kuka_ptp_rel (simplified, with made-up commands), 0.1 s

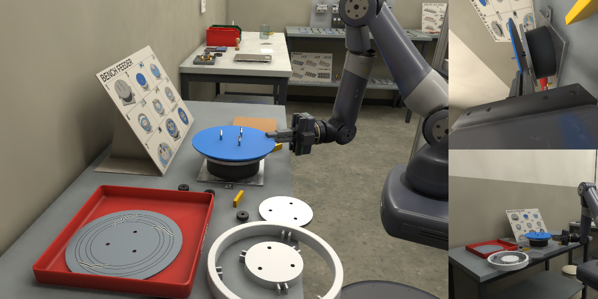R joints 11 50 124 127 87 -85, 485 102 83, 74 68 1, 1 1 -100, 3. Torso joints 455. Camera 216 1001 479, 37 -83 -42, -91 -42 1

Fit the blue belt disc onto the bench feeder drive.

PTP_REL {A1 0.05, A2 0.60, A3 -0.17, A4 -0.04, A5 0.26, A6 -0.34}
GRIP(0.0)
